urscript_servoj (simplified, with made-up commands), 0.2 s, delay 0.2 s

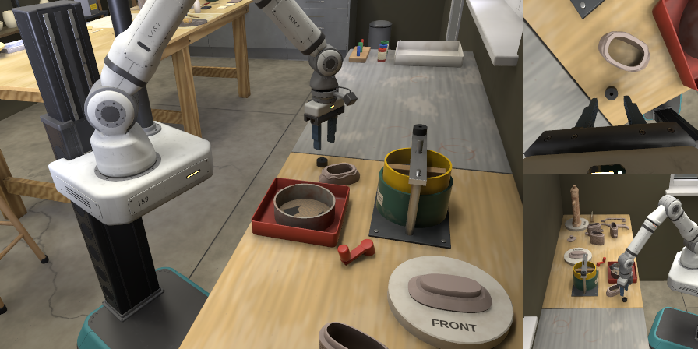R joints -53 34 106 -1 39 59, 375 415 75, 1 0 -100, -10 -100 0, 47. Torso joints 481. Base. Camera 960 -452 594, -60 62 -51, 75 66 -6
servoj([-0.9243, 0.5971, 1.8565, -0.0128, 0.6852, 1.0340])
rq_move(147)
set_torso([0.481])
set_base([0.000, 0.000, 0.0000])

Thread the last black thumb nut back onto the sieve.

servoj([-0.9252, 0.6509, 1.8717, 0.0005, 0.6176, 1.0205])
